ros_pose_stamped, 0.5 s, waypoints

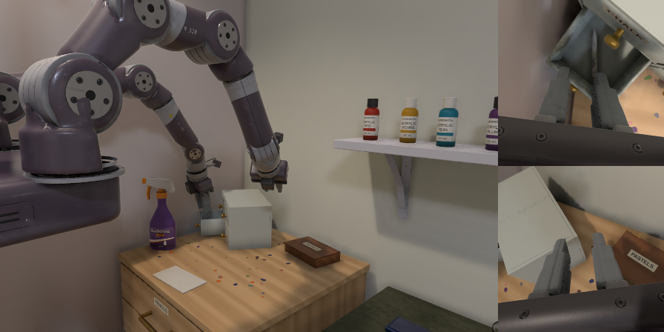R 644 -99 215, 71 39 -59, 48 -88 -1, 28. L 641 198 96, 33 14 -93, -18 -96 -21, 28. Camera -141 -693 436, 74 65 -16, 66 -75 1
right_pose: {position: {x: 0.6436, y: -0.0994, z: 0.2148}, orientation: {x: -0.863, y: -0.219, z: -0.440, w: 0.115}}
right_gripper: {position: 0.0280}
left_pose: {position: {x: 0.6407, y: 0.1977, z: 0.0956}, orientation: {x: -0.977, y: 0.107, z: -0.160, w: 0.087}}
left_gripper: {position: 0.0277}

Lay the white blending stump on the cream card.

right_pose: {position: {x: 0.6437, y: -0.0990, z: 0.2145}, orientation: {x: -0.863, y: -0.219, z: -0.440, w: 0.115}}
left_pose: {position: {x: 0.6516, y: 0.1956, z: 0.0915}, orientation: {x: -0.980, y: 0.067, z: -0.174, w: 0.068}}
